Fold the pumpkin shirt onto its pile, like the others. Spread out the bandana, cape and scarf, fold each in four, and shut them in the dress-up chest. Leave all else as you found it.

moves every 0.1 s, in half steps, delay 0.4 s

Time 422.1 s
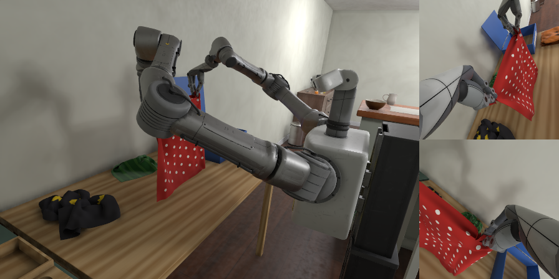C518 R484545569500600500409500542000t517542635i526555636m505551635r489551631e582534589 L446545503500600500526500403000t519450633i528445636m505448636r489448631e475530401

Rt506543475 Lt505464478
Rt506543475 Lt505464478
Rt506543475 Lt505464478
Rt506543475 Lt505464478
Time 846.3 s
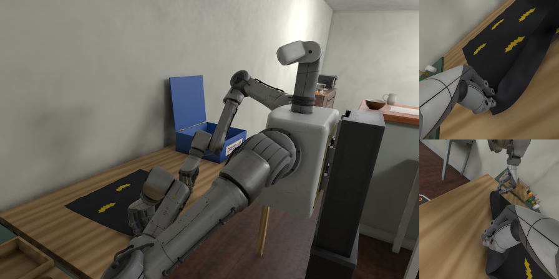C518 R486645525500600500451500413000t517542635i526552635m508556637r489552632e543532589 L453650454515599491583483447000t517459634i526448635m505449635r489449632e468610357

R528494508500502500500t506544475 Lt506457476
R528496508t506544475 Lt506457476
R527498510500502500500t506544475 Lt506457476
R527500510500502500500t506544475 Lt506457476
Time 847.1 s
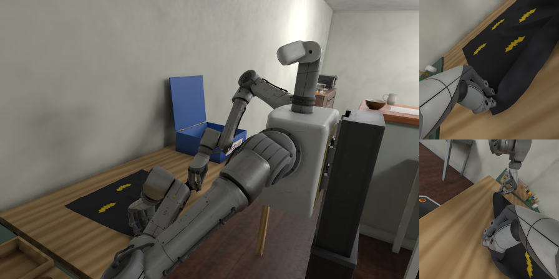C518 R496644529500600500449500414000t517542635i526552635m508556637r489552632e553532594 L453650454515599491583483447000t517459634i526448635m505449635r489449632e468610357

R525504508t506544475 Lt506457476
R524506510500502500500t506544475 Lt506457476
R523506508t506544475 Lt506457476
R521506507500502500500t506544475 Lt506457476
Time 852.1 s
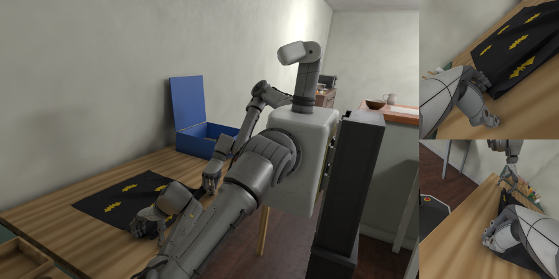C518 R512651533501600500445501417000t517542635i526552635m508556637r489548629e571543601 L458654450500600500584500446071t511493634i524405635m506406635r489405631e479614348

R506500497t506544475 L508500494m500501500
R506500497t506544475 L508500494
R506500497t506544475 L507500496m501500500
R504500496t506544475 L506500497
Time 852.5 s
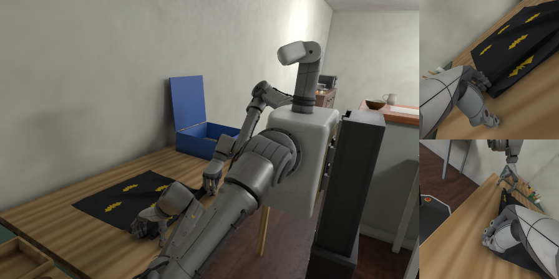C518 R512651532501600500445501417000t517542635i526552635m508556637r489548629e572544601 L459654450500600500584500446071t511493634i524405635m506406635r489405631e480614348

R504502496t506544475
R506502497t506544475 L504500499
Rt506544475 Lm499500500
Rt506544475
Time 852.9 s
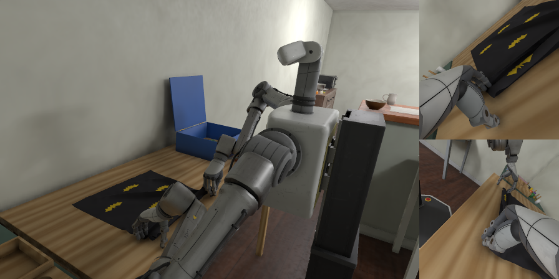C518 R513651532501600500445501417000t517542635i526552635m508556637r489548629e572545601 L461654449500600500584500446071t511493634i524405635m507406635r489405631e481614347

R501498499t506544475
Rt506544475
Rt506544475
Rt506542477i493479489m498484491r500501500 Lt500497500i500503500m500502500r500502500
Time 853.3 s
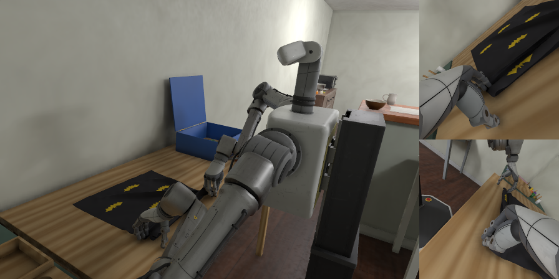C518 R514652531501600500445501417000t517542635i526552635m508556637r489547629e573546602 L461654449500600500584500446072t511493634i524405635m507406635r489405631e481614347

R501498499t502522490i497496497m499499496r500511503 L499494499499498499500t500495500m500501500r500505500
R501496499501500501500t497489499i501521502m501526501r500529504 L497488503499500496500t500499500i500501500r500501500e496506510
Rt495468500i501534501m502536499r500540502 L497482506499500496500t500498500i500502500r500502500e526544523
R500496500t494461500i500534499m500531499r500530500 L496482501497500494500t500499500i500501500m500502500r500499500e558576535
R500496500499500501500t496476500 L497484497t500499500e567580544
R500496500i499508499r500506499 L497484497497500497500e555570546
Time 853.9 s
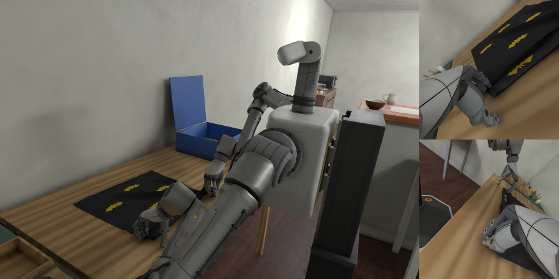C518 R514651531501600500445501417000t517544634i525556636m506556636r489554631e573546602 L461653449501600499585499447067t512490634i524407635m506407635r489408631e481614347

R501496499t500500501m500501500 L497484500e543556548
R501494499t500501500 L493482501496500499500e531548551
R500494500 L492480503e524542555
R500494500 L493480501497502497500e519536555
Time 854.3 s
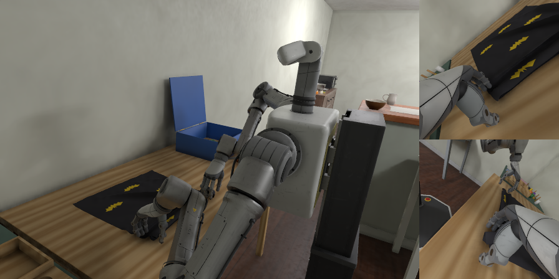C518 R514651531500600500445500417066t512509634i525592635m506591635r489590632e573546602 L460650449505600498584495447065t512489634i524408635m506408635r489408631e490626353

R501494499 L493480501e507524544
R501494499 L496484501499502499500e499512530
L499490501e496504516
hold
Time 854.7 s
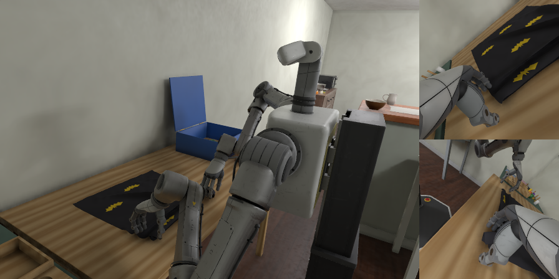C518 R513650532500600500445500417066t512510634i525592636m506592635r489592632e574545602 L458646450506600497584493446065t512489634i524408635m506408635r489407631e497637363

hold
hold
hold
hold
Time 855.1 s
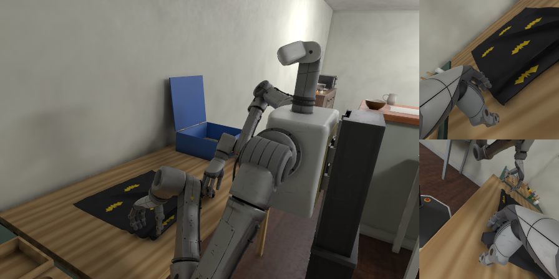C518 R513649532500600500445500417066t512510634i525592636m506592635r489592632e574544602 L458644450508600496583491445065t512489634i524408635m506408635r489407631e498640369

L500500497
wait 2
R500488500501502499500 L493486501
R497474503501504499500 L486474506499502499500
R494460506503508497500 L480460511497506497500
R492454506504512499500 L476454513496506496500
R489450509506514497500e500450492 L470450516496506496500e431470533
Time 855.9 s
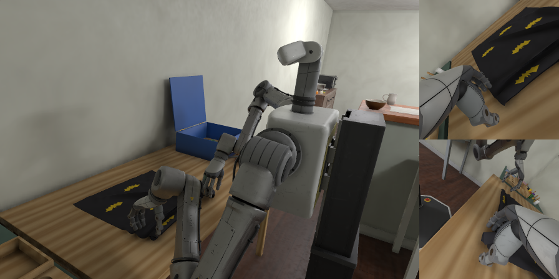C518 R513649532500600500445500417066t512510634i525592636m506592635r489592632e573544602 L457644450507600495583491445065t512489634i524408635m506408635r489407631e498640369

R486448511504514496500e496444487 L470450519496508496500e421452515
R483452514504518496500e500452489 L470454519497508497500e421442500
R482458516504522496500e507468493 L473460516500506497500e431444496
R479462518503526497500e508476494 L476464516501504499500e441448495
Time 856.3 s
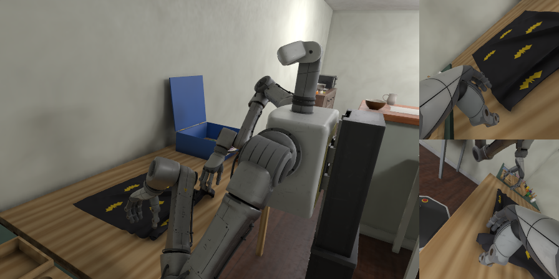C518 R512642533501600502440502420066t512510634i525592636m506592635r489592632e575537601 L453637452509599493582489443065t512489634i524408635m506408635r489407631e489637374

R476464521501528496500e506480494 L477468517500504500500e446446495
R472466523503526497500e500482494 L479470518500506500500e450444496
R472468523503526497500 L479472518500506497500e455446495
R470472524503526497500 L480474517500504497500e459446496
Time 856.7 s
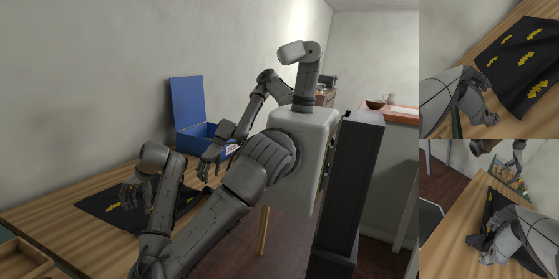C518 R508632536504600504430506429066t512510634i525592636m506592635r489592632e576528599 L447628456511599490578485439065t512489634i524408635m506408635r489407631e474627376

R469472526503526497500 L482474518501504499500e462446496
R466474526503526497500 L482478518500504500500e463446497
R465474524503526497500 L482478518500504500500e466448500
R465474521503526497500 L482480518501504499500e475464509
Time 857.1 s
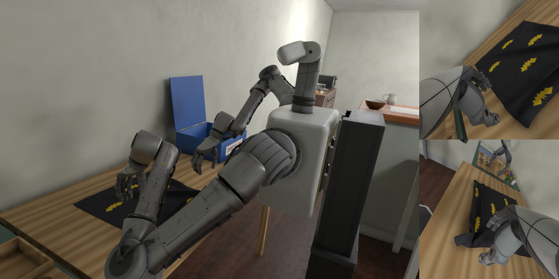C518 R503626541508600504418509444066t512510634i525592636m506592635r489592632e577524598 L442622460512599489576484437065t512489634i524408635m506408635r489407631e463615375

R466476520503526497500 L482480518501506499500e480476514
R466478520503526497500 L482482518e479470513
R466478520503528497500 L482482518500502500500e477460509
R468480519501528496500 L482484518499502499500e480468514
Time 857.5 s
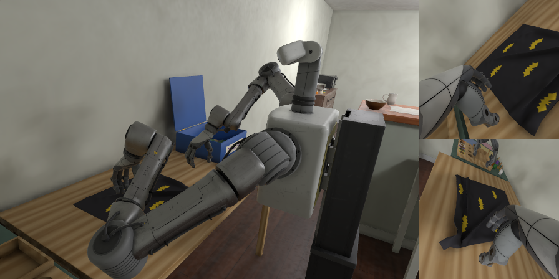C518 R496620547511599504409512461066t512510634i525592636m506592635r489592632e575520597 L438617464512598488574483435065t512489634i524408635m506408635r489407631e455604374

R468480519500526497500 L483484520e485480521
R466480520501526499500 L482486521500502500500
R465480519501526499500 L482486521500502500500
R465482519501526496500 L483486520
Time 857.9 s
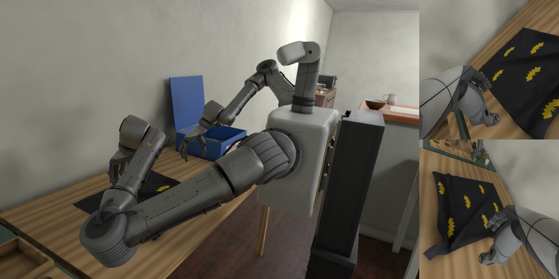C518 R488616551515599503403515480066t512510634i525592636m506592635r489592632e571518595 L434614468513598487571482432065t512489634i524408635m506408635r489407631e450597377

R466484520501526496500 L483488520499502499500
R468486519501524499500 L483490520
R472488517501522499500 L487490518
R477490514501518499500 L492492514500502500500
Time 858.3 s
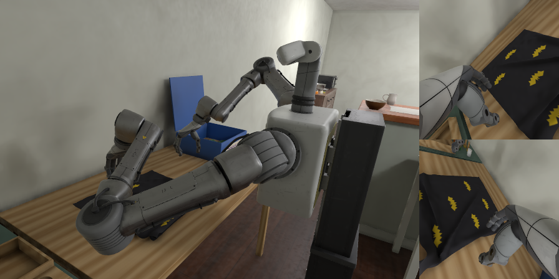C518 R481612555517598499402517499066t512510634i525592636m506592635r489592632e567515593 L429611473514598486570480432065t512489634i524408635m506408635r489407631e447593381

R483492509501512499500 L493494510
R492494503501506499500
hold
hold
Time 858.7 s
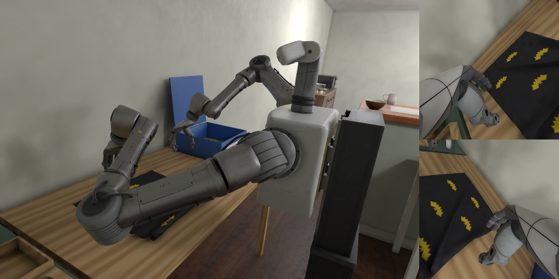C518 R474609560520598496403520516066t512510634i525592636m506592635r489592632e561513590 L426609477515598485569479431065t512489634i524408635m506408635r489407631e445591386

hold
hold
R496504504499502501500e490500496 L492504503500498500500
R489510511500504503500 L480508506
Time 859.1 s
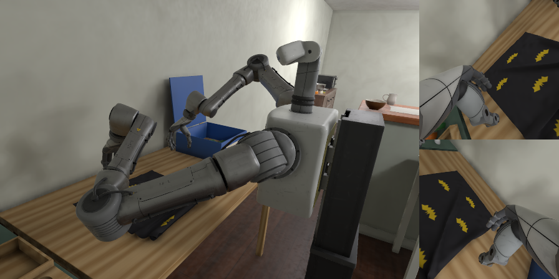C518 R471608561521598495405521522066t512510634i525592636m506592635r489592632e559513589 L424609478515598485569479431065t512489634i524408635m506408635r489407631e445590388

R482514516501504501500 L469514509501496501500
R476520519501506501500 L465518510503496503500
R472524523500508503500 L459524513503494503500
R470528524500508503500 L456526513503494503500
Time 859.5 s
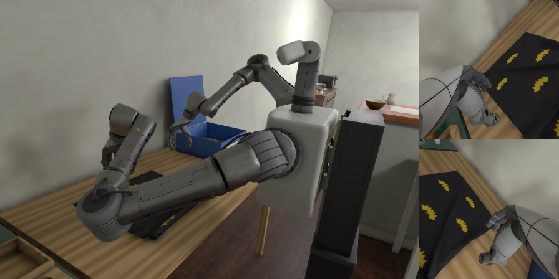C518 R471609561520598495405521523066t512510634i525592636m506592635r489592632e558513589 L424609478515598485569479431065t512489634i524408635m506408635r489407631e445591388

R469528523501508504500 L455530514503494503500
R469530523503508503500 L455532514503494503500
R470532521501508504500 L458532514501494504500
R470534521501508504500 L458532514501492504500
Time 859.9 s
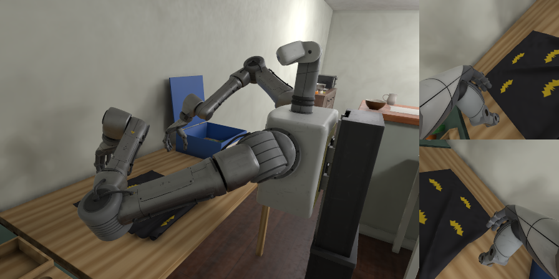C518 R465613565519598495406520527066t512510634i525592636m506592635r489592632e554516589 L416613481515598486571480433065t512489634i524408635m506408635r489407631e445592390

R472534520501508504500e467528493 L462534516503492503500
R472534517501508504500e466530492 L465536516503494503500
R472536517501508504500 L465536516503494503500
R472538517500508503500 L466536517503494503500
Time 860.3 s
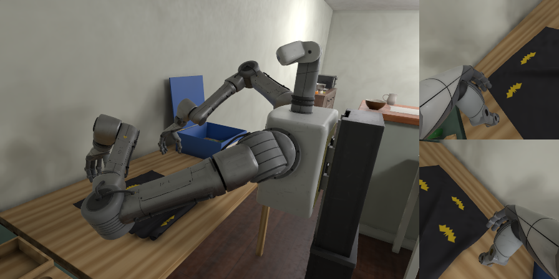C518 R458620570517598494407518532066t512510634i525592636m506592635r489592632e549522589 L406620484514598488574482436065t512489634i524408635m506408635r489407631e445593394

R472538517501508501500 L465538519501494504500
R470540516503506503500 L466540520501494504500
R470542516501506504500 L468542519503494503500
R470544513500508503500 L468544519503494503500
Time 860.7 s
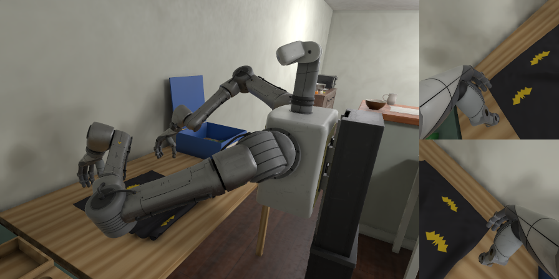C518 R452628574515599494409516538066t512510634i525592636m506592635r489592632e543528588 L398628488514599490578483439065t512489634i524408635m506408635r489407631e446596399

R475544511501508501500 L473546516501494504500
R480546509503506503500e467546485 L479548513
R486546506503506503500e474542486 L486546509501496501500
R490542501 L492542506
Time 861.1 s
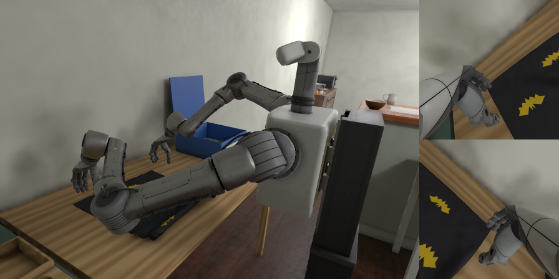C518 R445637578514599493411515542066t512510634i525592636m506592635r489592632e537536586 L390636492513599491580484443065t512489634i524408635m506408635r489407631e447598405

R497534500500504503500 L497534500
R499526499 L500526500
R503514500500502500500 L503514500
hold
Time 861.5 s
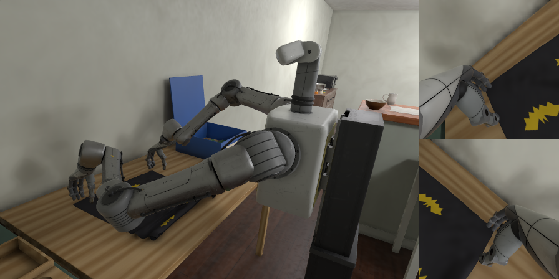C518 R440647580513599493413514547066t512510634i525592636m506592635r489592632e531545583 L385647495513599492582485445065t512489634i524408635m506408635r489407631e448600411

hold
hold
R499502501i499499500 L497500500i501500500
R494502506 L496500501500500500500
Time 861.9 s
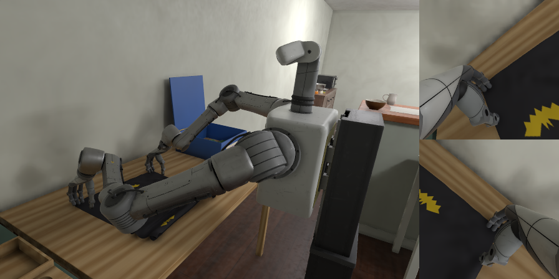C518 R439652580512599493414514549065t512510634i525592636m506591635r489592632e530550583 L384652496512599492583486446065t512489634i524408635m506409635r489407631e449602412

R490502507500498500500 L492500503i501500501m500499501
R487502510i500501500 L490500504
R486502511501498501500i500502500 L487500507500500503500
R483502511m500501501 L487502507i500498500
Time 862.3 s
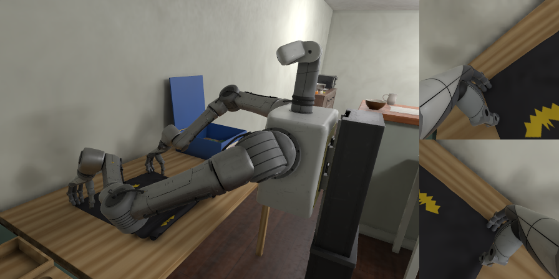C518 R438652581512599493414514549065t512510634i525590635m506591635r489592632e530550583 L383652496512599493583486446064t512489634i525409635m506409635r489407631e449603412

R482502513500498500500i501503500 L487502507m500498500
R482502513 L486502506
R482502513500496500500i501503500m500503501e476508479 L484502507i500497499
R482502513 L484502507
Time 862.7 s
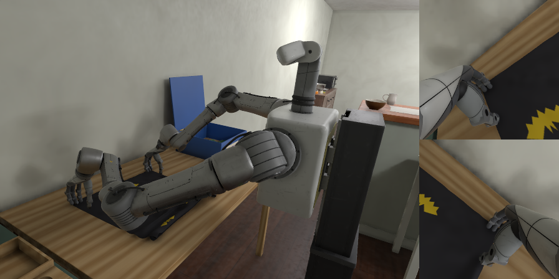C518 R435653583511599494413512548064t512510634i524590635m506591635r489592632e528551581 L381652497510599493583487445063t512489634i525410636m507409636r489407631e449602414

R482502513 L484502507501500501500
R482502510501498501500 L484500507i499497500
R483502511m500504500 L484500507m500497501
R483502511i500501500 L484500507499498501500
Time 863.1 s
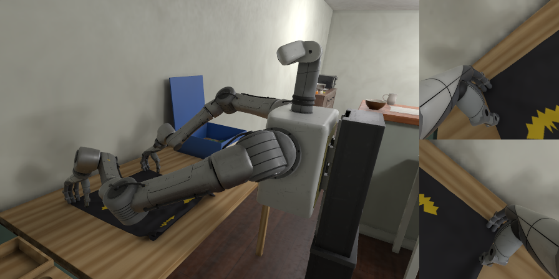C518 R431653586511599494412512546064t512510634i525592635m506590635r489592632e525552579 L378653498510599493583488445064t512489634i525409635m507409635r489407631e449600418

R483502511 L487500507
R482502510i499501500 L487502507501498501500
R480502511503498500500 L486502509i500500501
R483502511m501503501 L486500506
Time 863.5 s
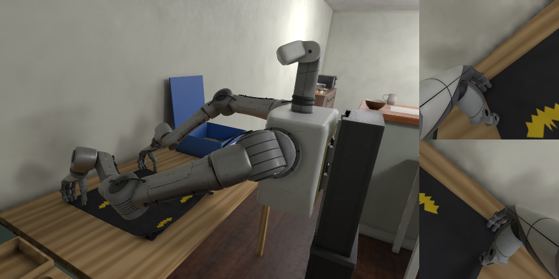C518 R426653589510599495411511545065t512510634i525592635m506591635r489592632e522554576 L374653500510599494583489445065t512489634i524407635m507409635r489407631e449598422

R484502510 L486500506500498500500
R487502510500500500500 L489502506i501500500
R490502507i499500500 L493502504m499498500
R493502504 L494502503
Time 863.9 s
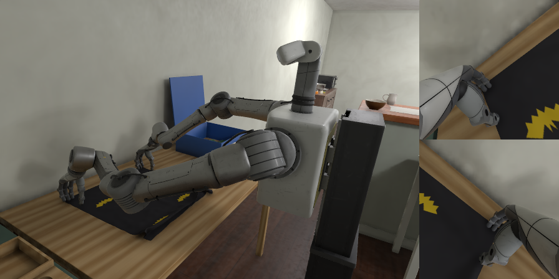C518 R422653591510599496411511544066t512510634i525592635m506592635r489592632e519558573 L371653502509599495584490446065t512489634i524407636m507409635r489407631e449596426

R499502501500500500500m499502500
Ri501500500
Ri501500500
hold
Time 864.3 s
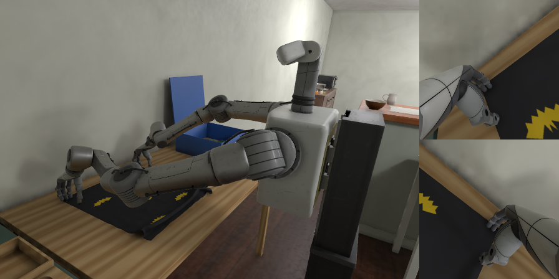C518 R419653594509599495411510544066t512510634i524592635m507592635r489592632e517561570 L368653503509599495584490447064t512489634i525409636m507408635r489407631e449594431

hold
R504492496 L503492497i500498499
R506478494m499502501 L506478497
R508462494500498500500m500500501e500472506 L510460496m501500500
R513446493500496500500m500498500e504460510 L513448493500502500500i500501500m501502500
R518440490e510458513 L517442489500504500500e484482479
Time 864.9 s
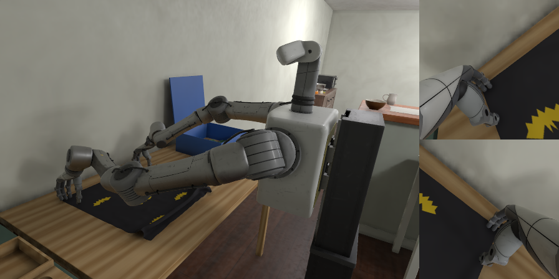C518 R418653594509600496411510544065t512510634i525591635m507592635r489592632e516562569 L367653504508600495584490447065t512489634i525409636m506408635r489407631e449593432

R521442487499496499500e514458514 L520444489499504499500
R528446483499494496500 L527446487497506497500
R534450480499494496500 L534450483499506496500
R539448474499494499500 L541448479500506497500
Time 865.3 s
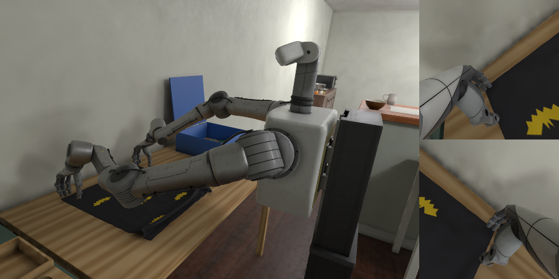C518 R419647593509599496410510543066t512510634i525592635m506593636r489592632e518555572 L368646503508599494584490446066t512489634i525407635m507407636r489407631e447593427

R547450470499494499500 L548452474499506496500
R552452467499494496500 L554454471497508497500
R556456466499492496500 L558456470497508497500
R558462464497492497500e537456517 L561462470499506496500
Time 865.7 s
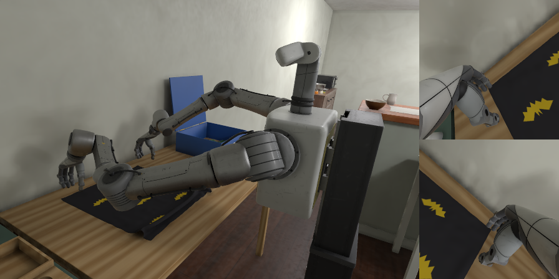C518 R424636590511599496409512540065t512510634i525592635m506592635r489592632e523543576 L373635500509599493582489443065t512489634i525409635m507408636r489407631e444591419

R561468464497494497500 L562466469499506496500
R561472462499494496500 L562472469497508494500
R561476462499494496500 L562476469497508494500
R559482466497494497500 L561482470
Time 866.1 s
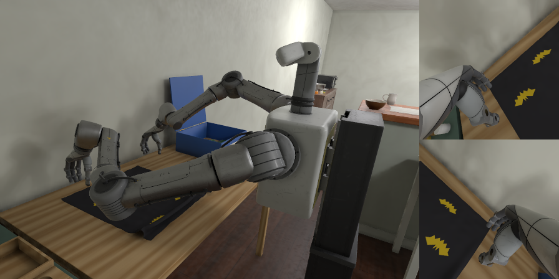C518 R434626584512599496407513536065t512510634i525592635m506592635r489592632e532532582 L384626495509599492579488440064t512489634i525409635m507408636r489407631e444592408

R556488469497496497500e531482511 L558488470497504497500e504502465
R556490469499496496500e528482508 L558492470
R558492467e530486510 L558492470499502496500
R559494466e531490511 L559494469499502496500
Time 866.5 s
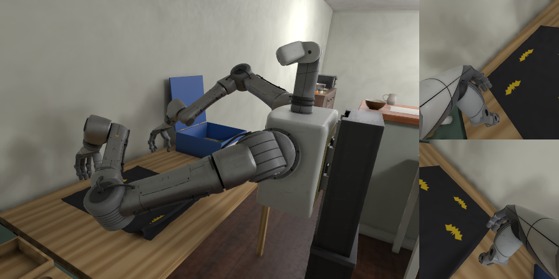C518 R446620577514599496406514531065t512510634i525592635m506592635r489592632e542524586 L397620488511599490575486436064t512489634i525409635m507408636r489407631e444592399

R559494466499498499500 L561492470
R559494466 L562494469499502499500
R561494467497498497500 L562494469499504499500
R558496467 L559496469
